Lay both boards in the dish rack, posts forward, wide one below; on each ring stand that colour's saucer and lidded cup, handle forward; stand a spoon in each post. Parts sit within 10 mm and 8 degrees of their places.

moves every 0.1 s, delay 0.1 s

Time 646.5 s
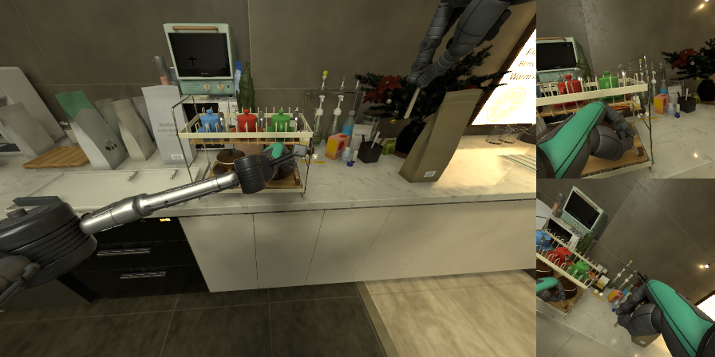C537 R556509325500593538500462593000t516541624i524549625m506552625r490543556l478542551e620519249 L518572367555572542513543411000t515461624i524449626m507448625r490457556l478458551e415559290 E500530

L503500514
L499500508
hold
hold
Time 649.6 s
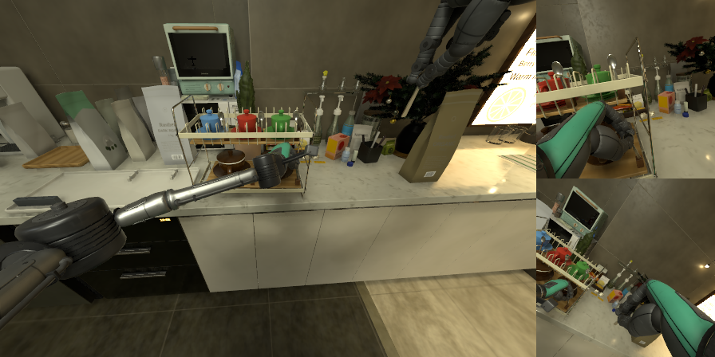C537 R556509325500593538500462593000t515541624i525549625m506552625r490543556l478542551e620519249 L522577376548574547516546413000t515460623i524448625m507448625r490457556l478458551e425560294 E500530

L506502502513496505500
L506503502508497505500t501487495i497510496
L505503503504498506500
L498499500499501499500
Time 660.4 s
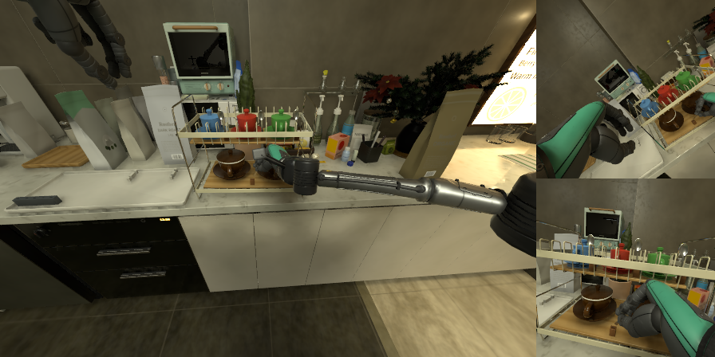C537 R492576367445572543513457589000t516541624i525550625m506552625r490543556l478542551e592544287 L442508325499593537499537407014t515467625i524439625m506439625r490460566l479461560e381529264 E500530

R499499499
hold
hold
Ri496492497m500492496
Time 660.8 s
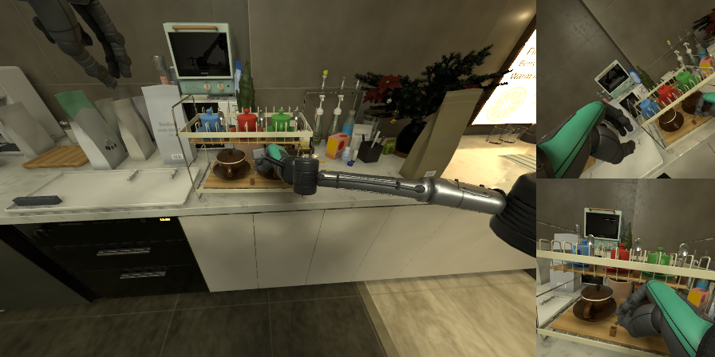C537 R492576367445572543513457589000t516541624i525550625m506552625r490543556l478542551e591544287 L442508325499593537499537407014t515467625i524439625m506439625r490460566l479461560e381529264 E500530

hold
hold
hold
R499502500
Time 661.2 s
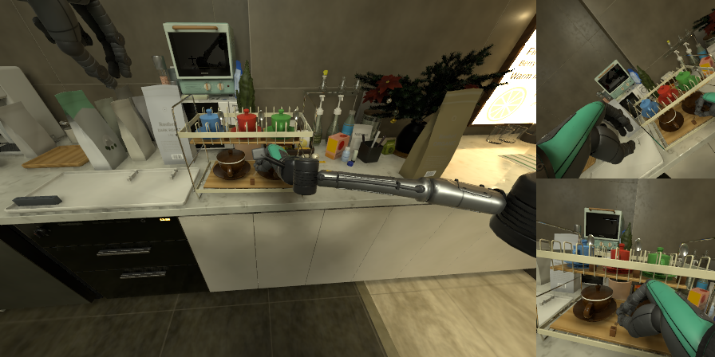C537 R492576367445572543513457589000t516541624i523550626m507552625r490543556l478542551e591544287 L442508325499593537499537407014t515467625i524439625m506439625r490460566l479461560e381529264 E500530

R498504500
R498505500
R498505500
R498505499
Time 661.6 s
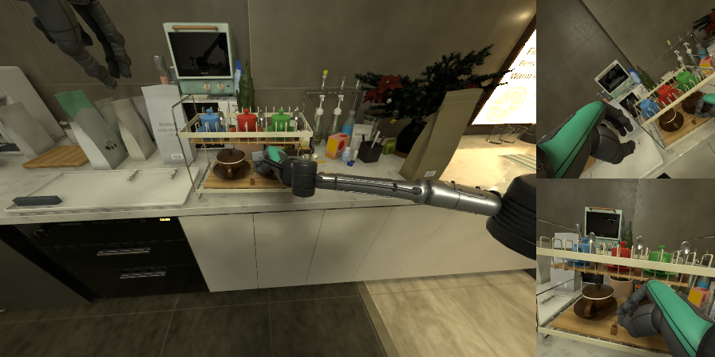C537 R491577367445572543513457589000t516541624i523550626m507552625r490543556l478542551e591545287 L442508325499593537499537407014t515467625i524439625m506439625r490460566l479461560e381529264 E500530

R498505499
R499504501
hold
R500501502
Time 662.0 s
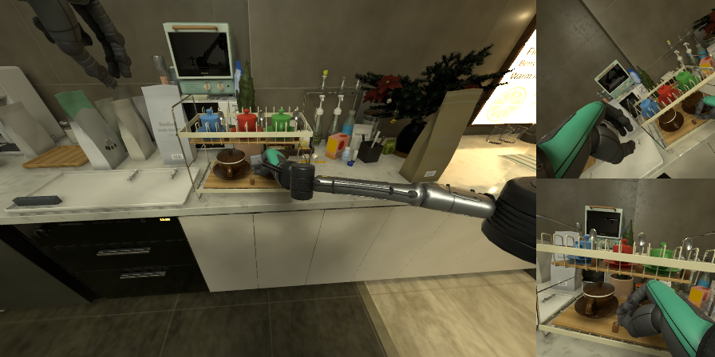C537 R490579367445572543513457589000t516541624i523550626m507552625r490543556l478542551e590546288 L442508325499593537499537407014t515467625i524439625m506439625r490460566l479461560e381529264 E500530

R500501501
R500501501
R500501501
hold
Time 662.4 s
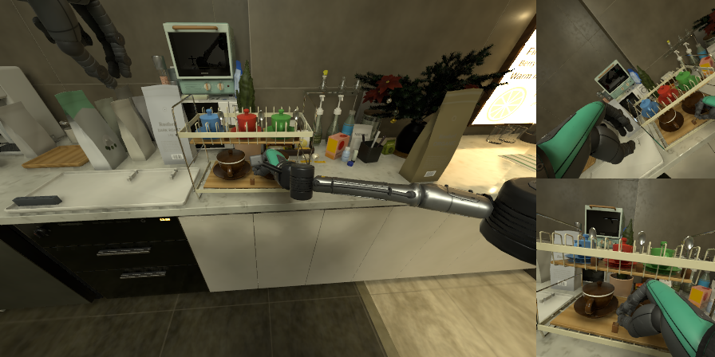C537 R490580368445572543513457589000t516541624i523550626m507552625r490543556l478542551e590547288 L442508325499593537499537407014t515467625i524439625m506439625r490460566l479461560e381529264 E500530

R500500501
R499499503499500499500
R498499505497500498500t502519492i499492497
R498498506496501498500
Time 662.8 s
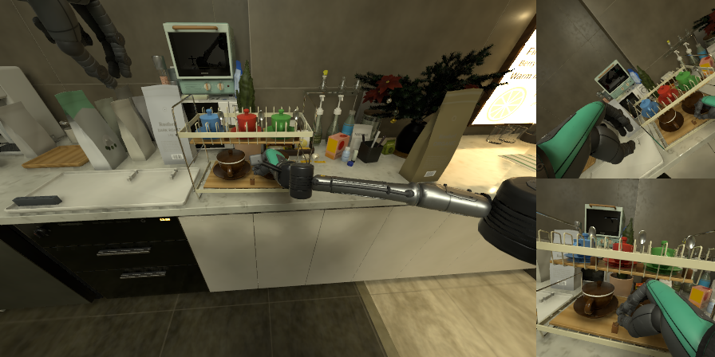C537 R490580369445572542513457590000t516541624i523550626m507552625r490543556l478542551e589547288 L442508325499593537499537407014t515467625i524439625m506439625r490460566l479461560e381529264 E500530

R498497506495501498500
R499497505497501499500
R499498505502502499500
R498500504506503498500
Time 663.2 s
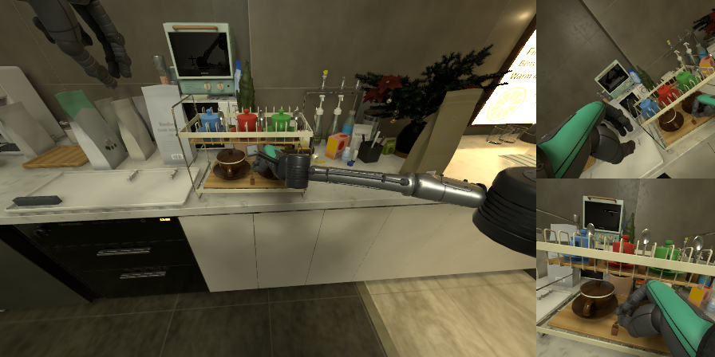C537 R490579371447575539513462591000t516541624i525550625m507552625r490543556l478542551e587544290 L442508325499593537499537407014t515467625i524439625m506439625r490460566l479461560e382529264 E500530

R497500504509504497500e492505503
R497500504510504497500e492506503
R497500504511504497500e492507503
R497501504509503497500
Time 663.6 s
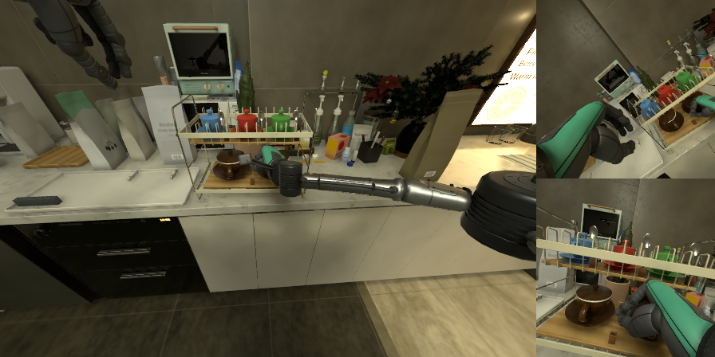C537 R489579373453572551516450585000t516541624i525550625m507552625r490543556l478542551e584546291 L442508325499593537499537407014t515467625i524439625m506439625r490460566l479461560e381529264 E500530

R497499505508503497500
R497499505507502497500
R497500504505502496500
R497500504503501495500
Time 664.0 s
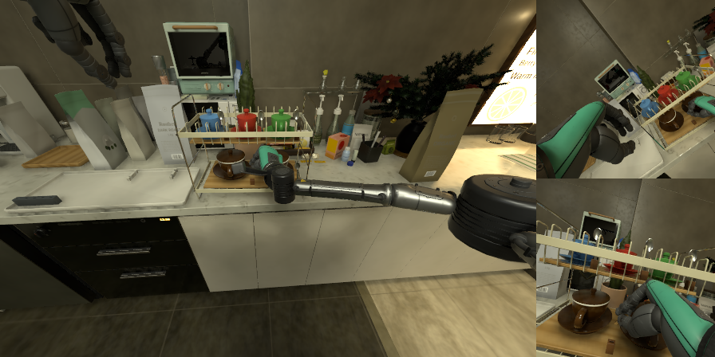C537 R488579376458568560516441579000t516541624i525550625m507552625r490543556l478542551e581548292 L442508325499593537499537407014t515467625i524439625m506439625r490460566l479461560e381529264 E500530

R496501504500501495500
R497503504498501496500
R497504502497500497500
R497504501498500497500
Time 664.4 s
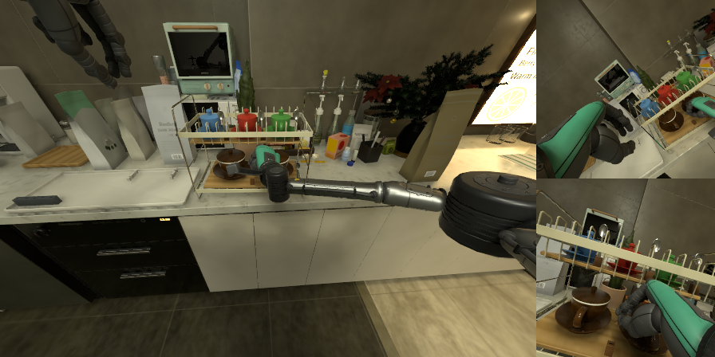C537 R487580377463571560514440579000t516541624i525550625m507552625r490543556l478542551e578548293 L442508325499593537499537407014t515467625i524439625m506439625r490460566l479461560e382529264 E500530

R498503501498500498500
Rt503520492
R500500500
hold
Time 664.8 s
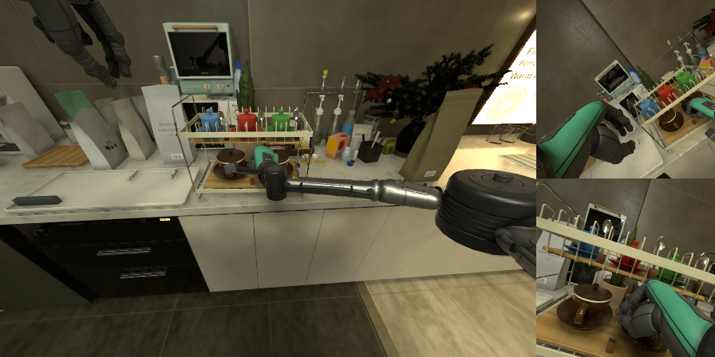C537 R486582378464573559512442580000t516541624i525550625m507552625r490543556l478542551e577547294 L442508325499593537499537407014t515467625i524439625m506439625r490460566l479461560e382529264 E500530

hold
R500498492
R500496484e507496498
R501494479500500501500e510495497
R502495480499499502500
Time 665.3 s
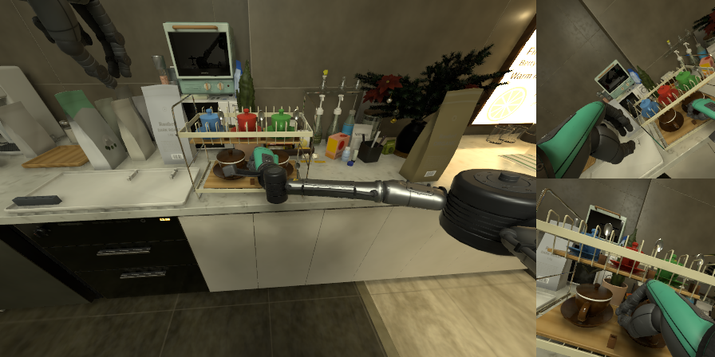C537 R486581374464573559512442580000t516541624i525550625m507552625r490543556l478542551e578547293 L442508325499593537499537407014t515467625i524439625m506439625r490460566l479461560e382529264 E500530

R503496482497498503500
R504498485496497504500
R505498487495497505500
R505499489496497505500
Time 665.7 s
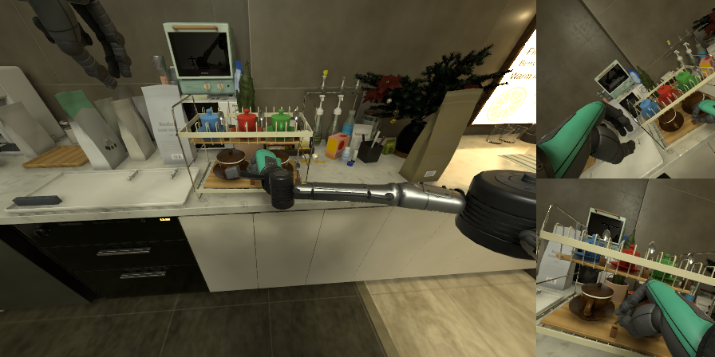C537 R487579367459573555513445583000t516541624i525550625m507552625r490543556l478542551e583546291 L442508325500593537499537407014t515467625i524439625m506439625r490460566l479461560e381529264 E500530

R504500493496497505500
R503502497497498504500
R503503500497498504500
R503503501497498503500
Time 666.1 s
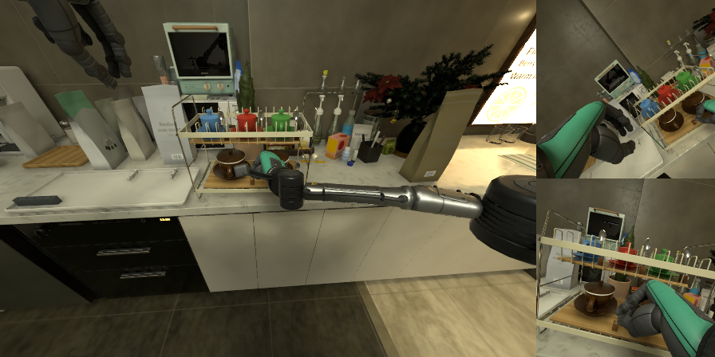C537 R488580364453573550514450586000t516541624i525550625m507552625r490543556l478542551e587547289 L442508325499593537499537407014t515467625i524439625m506439625r490460566l479461560e381529264 E500530

R503503502497498503500
R503502502498498503500
R503503502498498503500
R503503503498498503500
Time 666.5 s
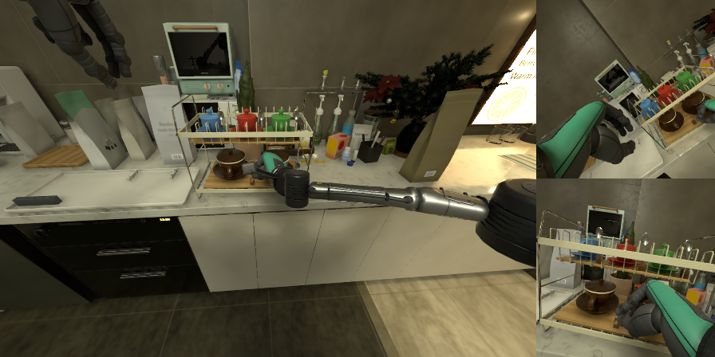C537 R489581364448572546513454588000t516541624i525550625m507552625r490543556l478542551e589548288 L442508325499593537499537407014t515467625i524439625m506439625r490460566l479461560e381529264 E500530

R503503504498499503500
R503503505
R501500506499500501500e499496501
R501498507
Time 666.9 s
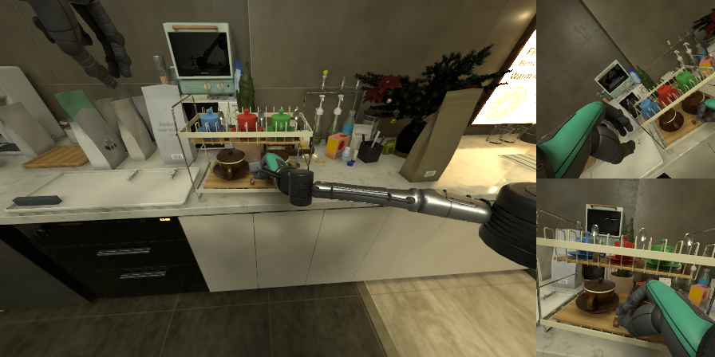C537 R490582366445572543513456589000t516541624i525550625m507552625r490543556l478542551e590549287 L442508325499593537499537407014t515467625i524439625m506439625r490460566l479461560e381529264 E500530

R501496507
R501497506
R500495507
R500495508
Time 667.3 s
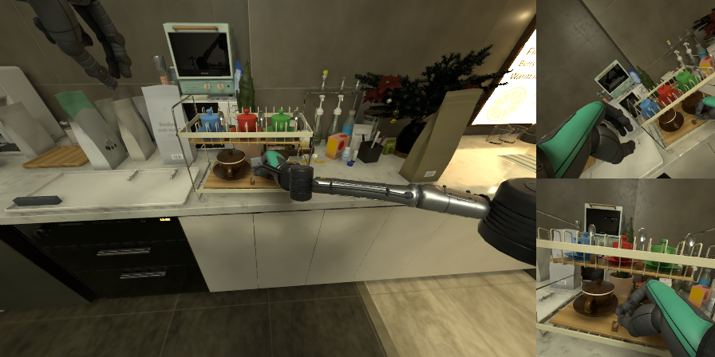C537 R490581369445572543513457589000t516541624i525550626m507552625r490543556l478542551e589547288 L442508325499593537499537407014t515467625i524439625m506439625r490460566l479461560e381529264 E500530

R500496505
R500495501
R501490499
R501485499t504519492i496491497
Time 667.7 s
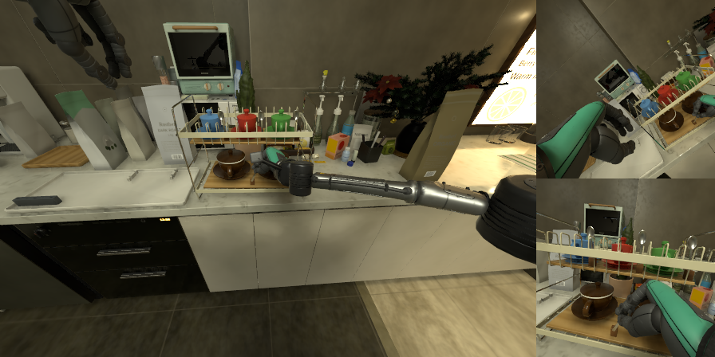C537 R490580370445572543513457589000t516541624i525550626m507552625r490543556l478542551e589546288 L442508325499593537499537407014t515467625i524439625m506439625r490460566l479461560e381529264 E500530

R503484501
R504486503
Re501492500
R501497501
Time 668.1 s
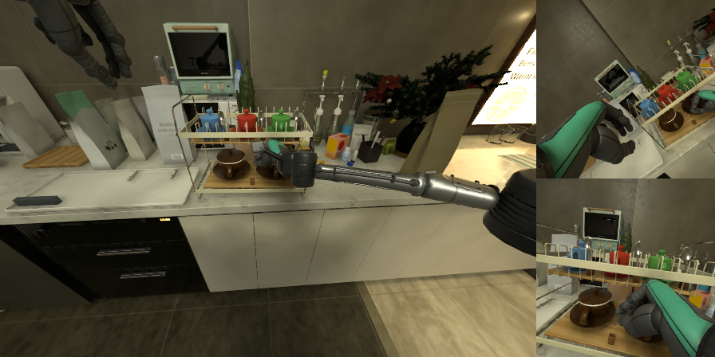C537 R492574371445572543513457589000t516541624i525551626m507553625r490543556l478542551e590544288 L442508325499593537499537407014t515467625i524439625m506439625r490460566l479461560e381529264 E500530

hold
hold
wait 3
R500501499499499499500
R500502499497499499500
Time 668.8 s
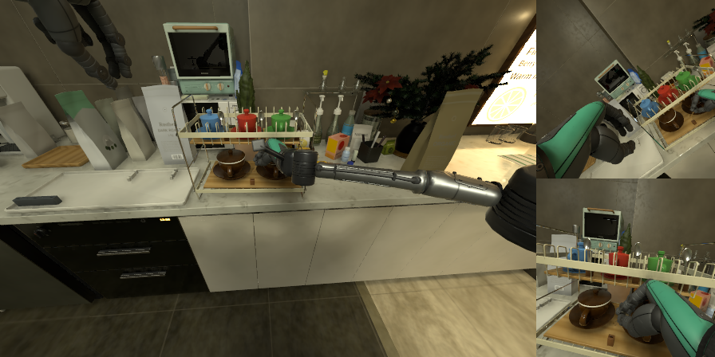C537 R492574371445572543513457589000t516541624i525551626m507553625r490543556l478542551e590542288 L442508325499593537499537407014t515467625i524439625m506439625r490460566l479461560e381529264 E500530

R499502500496499498500
R499502499496499498500
R499502499497499498500
R499502499497499499500
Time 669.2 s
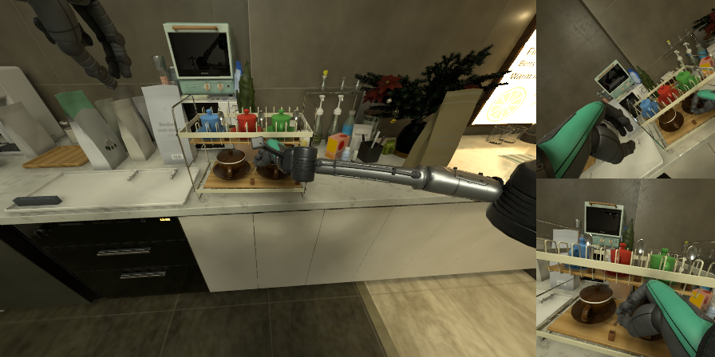C537 R491575371446575538511461592000t516541624i525551626m507553625r490543556l478542551e589541289 L442508325499593537499537407014t515467625i524439625m506439625r490460566l479461560e381529264 E500530

R499502499496499499500
R499502499496499498500
R499502499496499498500
R499502500497499498500
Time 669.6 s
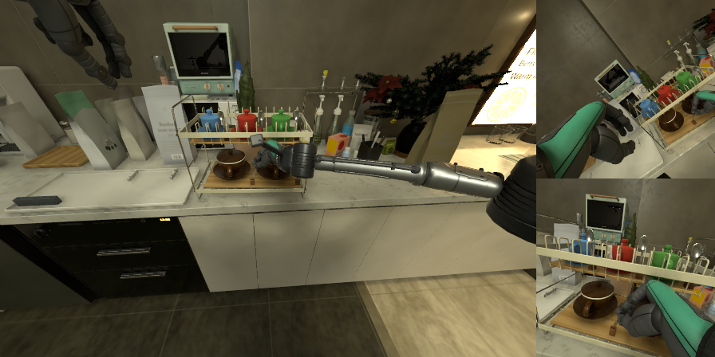C537 R491576370447578534509466593000t516541624i525551626m507553625r490543556l478542551e588539289 L442508325499593537499537407014t515467625i524439625m506439625r490460566l479461560e381529264 E500530

R500501500498499499500
hold
hold
hold
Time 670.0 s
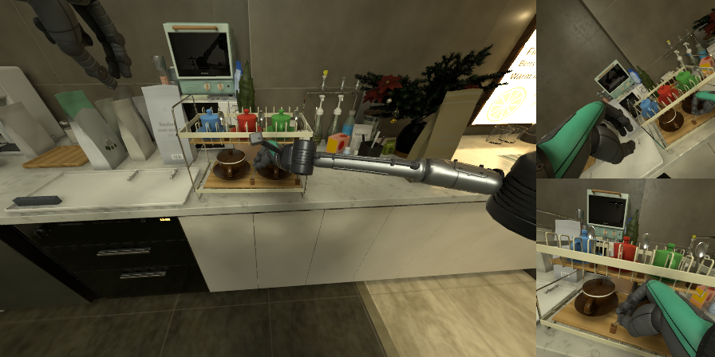C537 R491576370448580531507468594000t516541624i525551626m507553625r490543556l478542551e588538289 L442508325499593537499537407014t515467625i524439625m506439625r490460566l479461560e381529264 E500530

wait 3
R500501500
R499503501
R498505502
R498505503
R499504503t502519492i497491497
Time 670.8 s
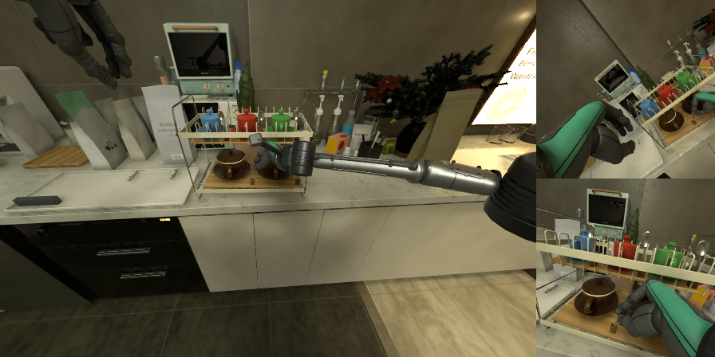C537 R491578371448580531507468594000t516541624i525551626m507553625r490543556l478542551e587538290 L442508325499593537499537407014t515467625i524439625m506439625r490460566l479461560e381529264 E500530

R500503502
R500502501
R500501501
hold
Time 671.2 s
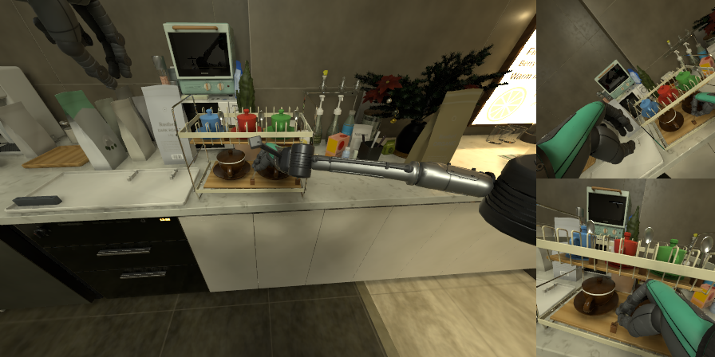C537 R490579372448580531507468594000t516541624i525550626m507553625r490543556l478542551e587539290 L442508325499593537499537407014t515467625i524439625m506439625r490460566l479461560e381529264 E500530

R500501501
hold
hold
R500501501499501499500
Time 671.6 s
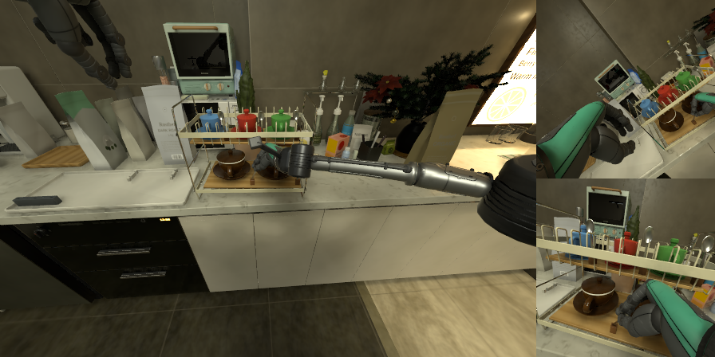C537 R490579372448579531507468594000t516541624i525550626m507553625r490543556l478542551e586540290 L442508325499593537499537407014t515467625i524439625m506439625r490460566l479461560e381529264 E500530

R499501503498501499500
R498500505499502498500
R500501499500500500500
hold
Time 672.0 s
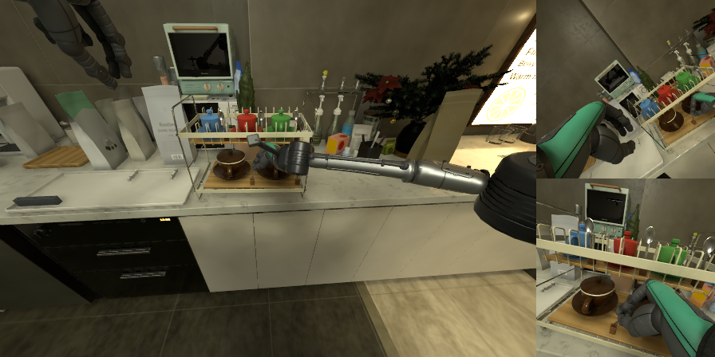C537 R490579373450581531509469595000t516541624i525550626m507552625r490543556l478542551e585539291 L442508325499593537499537407014t515467625i524439625m506439625r490460566l479461560e381529264 E500530

hold
hold
hold
hold
R500499500499500499500
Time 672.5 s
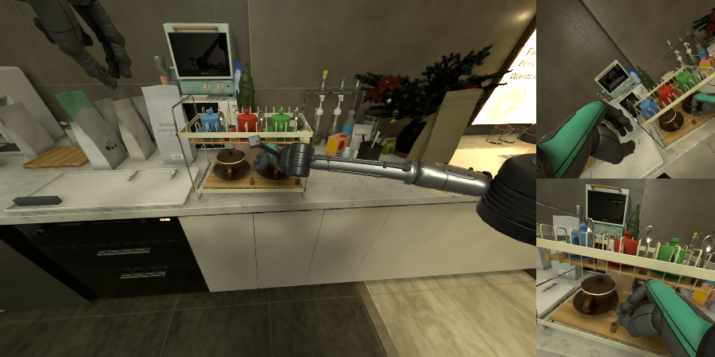C537 R490580372449580531508469595000t516541624i525550626m507553625r490543556l478542551e586539290 L442508325499593537499537407014t515467625i524439625m506439625r490460566l479461560e381529264 E500530

R500498500
hold
hold
hold
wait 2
